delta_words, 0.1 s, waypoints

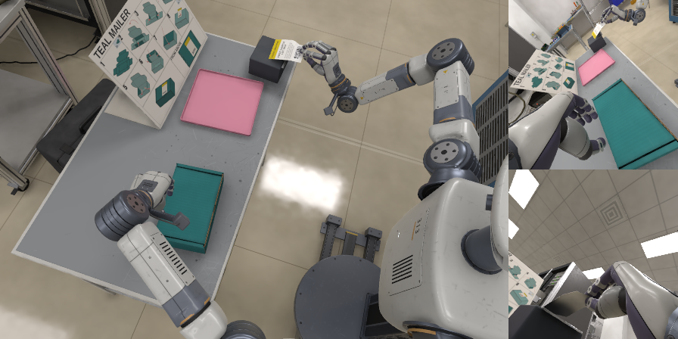R 224 873 865, -80 3 60, -3 -100 1, 0, tips 15 40 124, 21 49 125, 4 53 125, -13 50 121, -28 49 110. L -156 835 322, 1 100 2, -18 2 -98, 36, tips 15 -21 125, 21 -72 125, 4 -73 125, -12 -73 122, -27 -75 109. Base. Camera 994, 6 89 44, 100 -7 0

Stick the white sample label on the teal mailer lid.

R right 6 up 14 near 1 tipaway 1 tipleft 2 open 1t502511496i499493497m500497498r500500500l500500500 L up 1 ccw 1 open 1t500500500i500500500m500501500r500500500l500499500 B500500500
